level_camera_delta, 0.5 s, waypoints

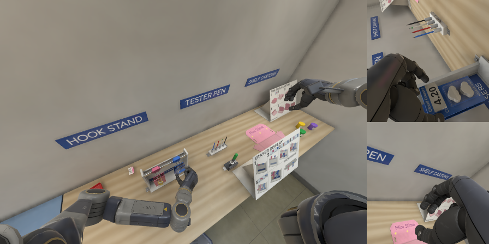R 405 277 374, 5 94 33, 15 -33 93, 27, tips 16 26 124, 23 67 126, 7 67 125, -10 40 66, -21 39 59. L 1 652 265, -43 50 75, -88 -6 -47, 38, tips 15 -10 125, 15 -83 126, 6 -43 73, -10 -41 63, -22 -39 57. Base. Camera 830, 0 71 70, 100 0 0

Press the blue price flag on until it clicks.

R500500500500500500499t500499500i500500500m500500500r500500500l499500500 L505501493500500500499t500500500i500499500m500500500r500501502l501500503 B500500500
